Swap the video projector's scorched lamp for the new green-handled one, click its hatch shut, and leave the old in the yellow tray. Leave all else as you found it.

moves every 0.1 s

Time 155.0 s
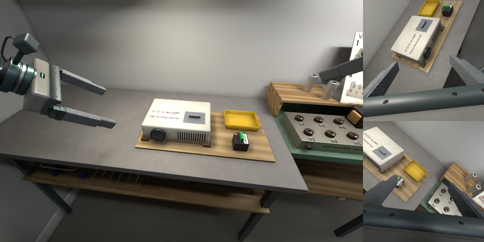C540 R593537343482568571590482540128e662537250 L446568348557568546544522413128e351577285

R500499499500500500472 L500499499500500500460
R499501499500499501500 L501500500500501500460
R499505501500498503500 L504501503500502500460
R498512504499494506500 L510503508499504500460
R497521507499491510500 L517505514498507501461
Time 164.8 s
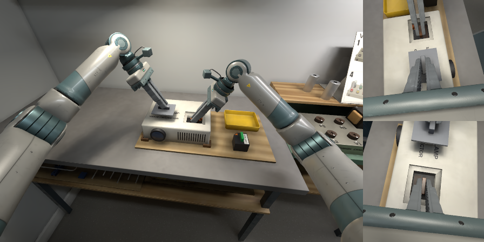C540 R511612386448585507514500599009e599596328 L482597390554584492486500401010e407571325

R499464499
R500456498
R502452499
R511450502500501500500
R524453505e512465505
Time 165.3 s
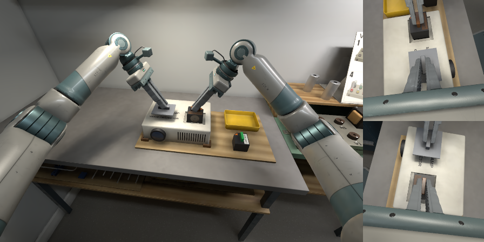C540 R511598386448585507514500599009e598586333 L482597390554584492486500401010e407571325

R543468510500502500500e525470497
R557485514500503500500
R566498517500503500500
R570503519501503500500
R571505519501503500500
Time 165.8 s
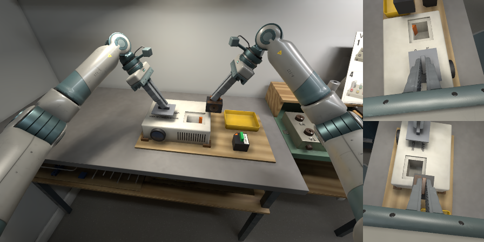C540 R533589392448585509517500598009e610578328 L482596390554584493486500401010e406571325

R570506519501504500500
R569509518500504500500
R566515517500504500500
R555527514500504500500
R542537511501504499500
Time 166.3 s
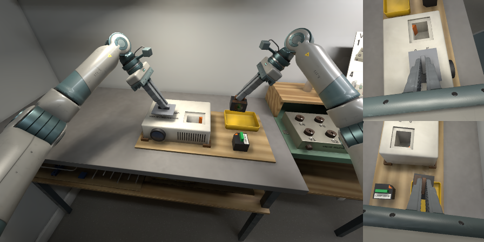C540 R559593399448584511522501598009e621577321 L482596390554584493486500401010e406571326

R525537506
R512530502
R504517499500501500500
hold
hold
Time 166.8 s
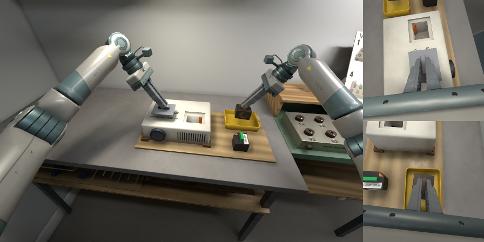C540 R568606401448585513525500597009e624582317 L482597390554584492486500401010e406571325

hold
hold
R499504499
R499511499
R499519500
R499524500
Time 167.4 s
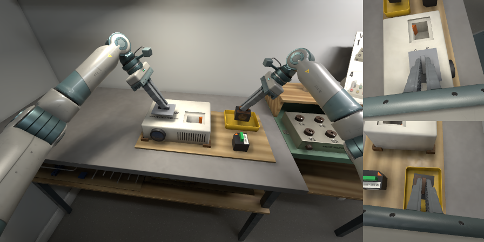C540 R568609401448585513525500597009e624584316 L482597390554584492486500401010e406571326

R499522500
R499518499
hold
R499504498500500499539
hold
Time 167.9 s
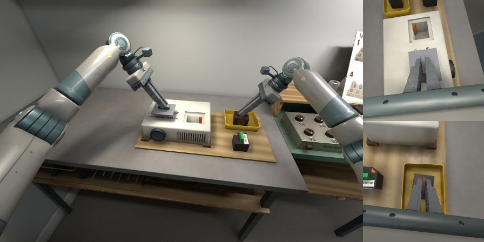C540 R567616402448585513525500597011e625587315 L482596390554584492486500401010e406571326

hold
hold
hold
hold
R499493499
R499485498500500500514e495497505
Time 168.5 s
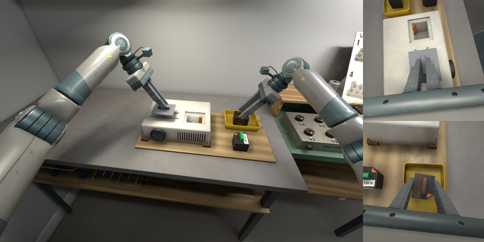C540 R568615402449585513525500597051e624586315 L482597390554584492486500401010e406571326

R498470492
R496460482500499500500
R493466463500497499500
R490479446500496499500
R488493433500495499500
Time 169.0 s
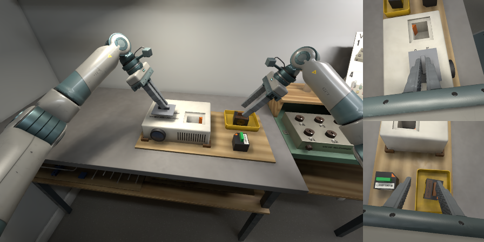C540 R565605390449585512522500597062e628584313 L482597390554584492486500401010e407571325

R487499428500494499500
R486504429499494499500
R486508436499494499500
R488513454499495500500
R491515472499496500500
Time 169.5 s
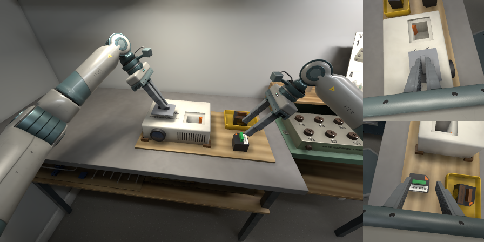C540 R560607366450586509516499599062e640586300 L482597390554584492486500401010e406571326

R494512487
hold
hold
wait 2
R498502499
R497506500
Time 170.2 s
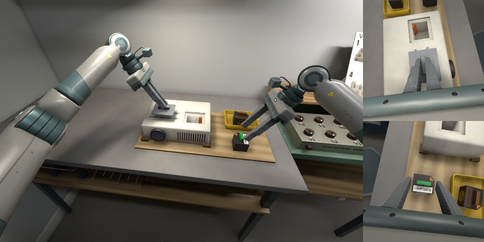C540 R559610364450586507514500599062e640587298 L482597390554584493486500401010e406571326

R496512500
R496515501
R496515500
R496512500
R497507499500500500500
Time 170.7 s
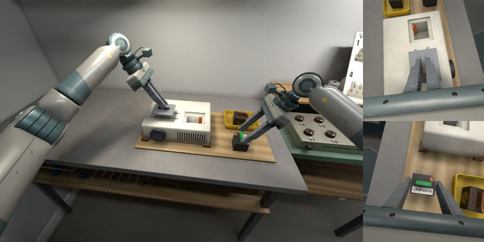C540 R558616365450586507514500599062e640590297 L482597390554584492486500401010e406571326

hold
hold
R499499499500500500460
R499499499500500500460
R499499499500500500460
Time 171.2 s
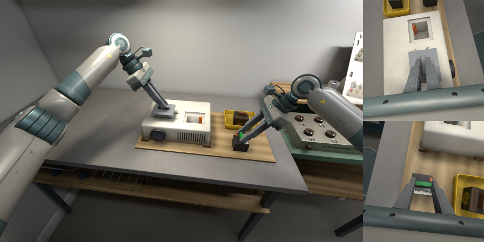C540 R558617365450586507514500599039e640590297 L482597390554584492486500401010e406571326

R499499499500500500490
R499499499500500500490
R499499499500500500490
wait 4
R499492499
R499484499500501500500
R496474501500506500500
R492467503500513500500
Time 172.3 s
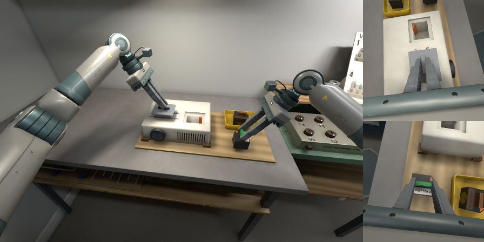C540 R557612365450586508517501599039e639589298 L482597390554584492486500401010e406571326

R489463505501519500500
R487462506501523500500
R486462507501524500500
R485464507500525501500
R483467508500525501500
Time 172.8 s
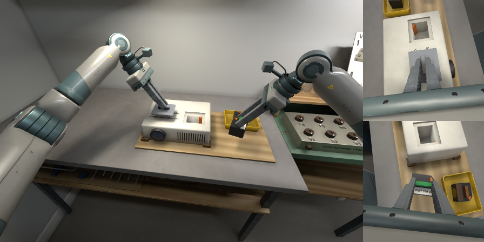C540 R552598368455586524547500588039e637584303 L482597390554584492486500401010e406571326

R480472508500525501500
R477477510500525500500
R474482510500525500500
R471488512500526500500
R468492512501526500500
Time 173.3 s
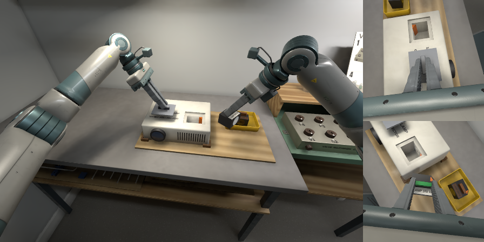C540 R543590373467586538575500566039e628580314 L482597390554584492486500401010e407571326

R466495512501526500500e464491533
R464497512501525500500e465481532
R464498512500525501500e466473530
R464498512500525501500e465467529
R465498512500525501500e463464528
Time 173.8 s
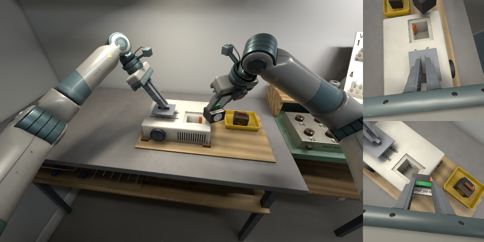C540 R530590378481586547592500538039e615573327 L482596390554584492486500401010e407571326

R465499512501525500500e461462527
R465499512501525500500e456461526
R466499511501525500500e455459524
R470501509500524500500e456464520 Le503499501
R475503507500523500500e459471516
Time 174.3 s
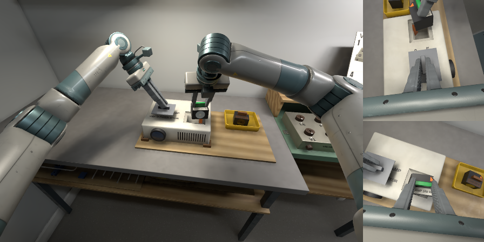C540 R516590384500586551600500501039e598557337 L482597390554584492486500401010e407571326

R484506504500518501500e471479510
R491507502501513501500e481487506
Re492491502
hold
R500500499500501500500
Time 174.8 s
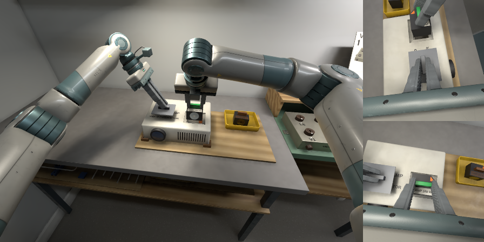C540 R513593385507586551599500486039e591550340 L482596390554584492486500401010e407571326

hold
hold
hold
R501503501
R502507503
R502511503
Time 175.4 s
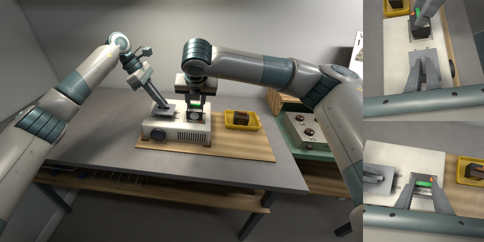C540 R513594386507586550599500486039e591550340 L482596390554584493486500401010e407571326

R501514502
R501517500
R500520499500500500500
R500525499
R500530498
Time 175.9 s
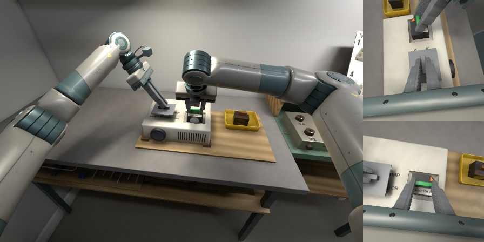C540 R513601386507586550599500486039e591555340 L482596390554584492486500401010e407571326

R500530499
R500527498
R500520499
R500515498
R500509499
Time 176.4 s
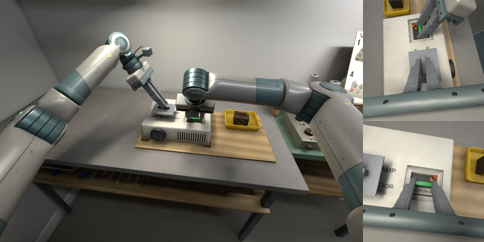C540 R513612386507586550599500486039e592561339 L482596390554584492486500401010e407571326

R500504499500500500510
R500501499500500500503
R500501499
hold
hold
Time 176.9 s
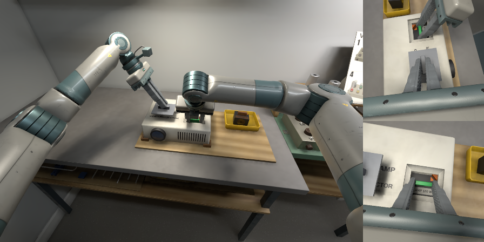C540 R513613386507586550599500486042e592562339 L482596390554584492486500401010e407571326

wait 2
R500494499
R500487499 L501499499
R500476499 L505499498
R500467498 L511498497
R503457498 L522498495
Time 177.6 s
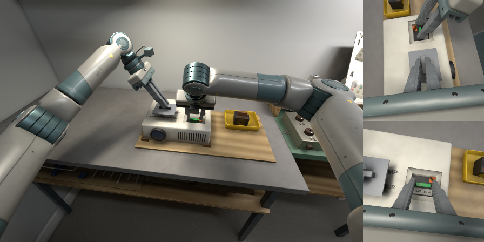C540 R513606386507586550599500486042e592559339 L484596390554584492486500401010e408571326

R510450497 L534498494
R527456495 L546499492
R545467493500500500540e538481484 L553502491
R558479490499500500540 L553506491
R564485490500500500540 L548510492
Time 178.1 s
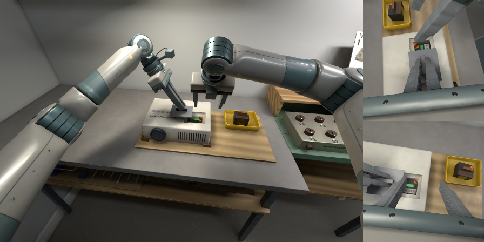C540 R528592384507586550599500486097e602550335 L502597387554584492486500401010e417571328

R565489489500500500540 L535511494
R564491489500500499525 L523509495
R561491490 L511505497
R555491490
R543493492
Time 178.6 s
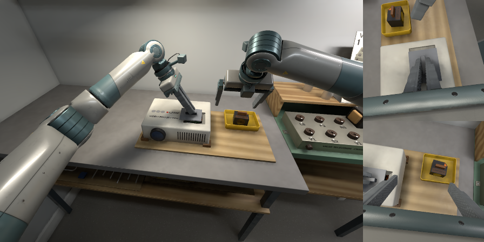C540 R550588381507586550599500486128e624550322 L510601386554584492486500401010e423573329

R530495494
R516497496 L499499499
hold
hold
hold
L504500498
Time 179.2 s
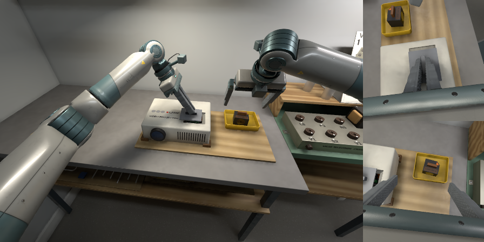C540 R558588379507586550599500486128e630551316 L510601386554584492486500401010e423573329

L508502498500501499500
L510504498
L509506498
L506507498
L503509498501500500500
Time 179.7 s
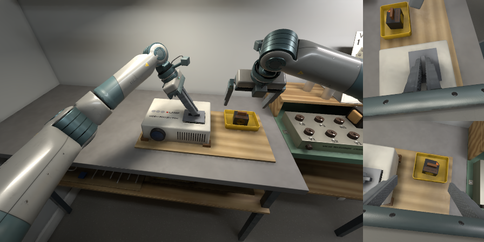C540 R558588379507586550599500486128e630551316 L513602386554584492485500401010e425574329

L501511498
L499514498
L499515498
L499518499
L499519499
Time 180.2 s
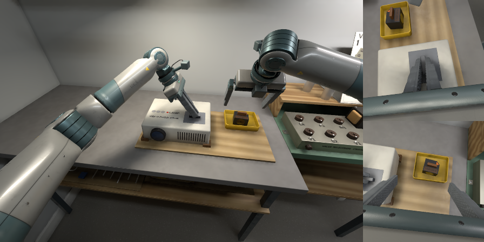C540 R558587380507586550599500486128e630551317 L514605386556583493486502401010e425576329

L499517499
L499513499
L499507499
L499502499
L499497499
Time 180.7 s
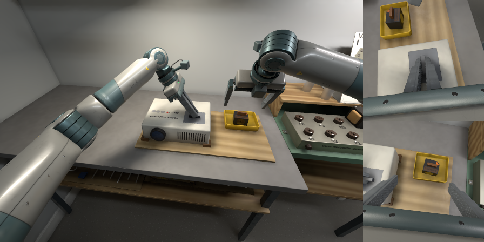C540 R558588380507586550599500486128e630551317 L514605386556583493486501401010e425576329

L499496499
hold
hold
hold
hold
L499496498501500500529
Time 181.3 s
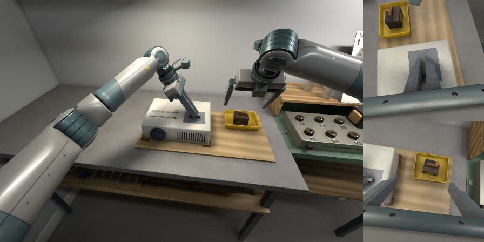C540 R558587379507586550599500486128e630551316 L514605385555583492486500401010e425575329

hold
hold
L499500499
L499499499
L498493499
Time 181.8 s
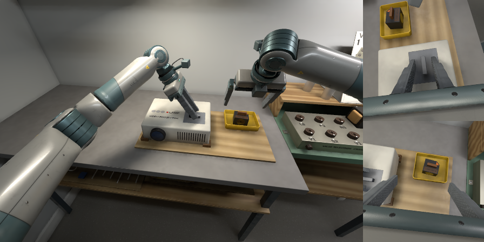C540 R558588379507586550599500486128e630551316 L514604386555583493486501401039e425575329

L496485499
L487472500
L476462502
L461457504
L449459505500500500540
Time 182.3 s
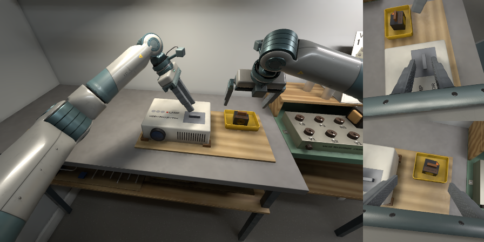C540 R558588379507586550599500486128e629551316 L510595386555583493486501401039e421569329

L444463506499500500540e477480497
L446468505499500500540
L457474504500500500540
L469482502500500500537
L483489501
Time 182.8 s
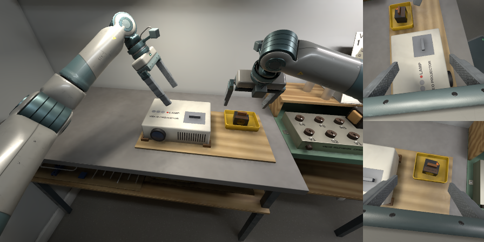C540 R558588379507586550599500486128e630551316 L489582389555583493486501401128e412562328

L491494500
hold
hold
hold
hold
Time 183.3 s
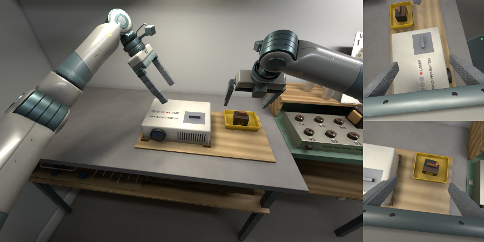C540 R558588379507586550599500486128e630551316 L487580389555583492486500401128e411561328

hold
hold
hold
hold
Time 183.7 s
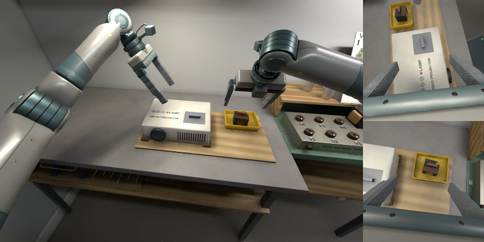C540 R558588379507586550599500486128e630551316 L487580389555583492486500401128e411561328

hold
hold
hold
hold
hold
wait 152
done
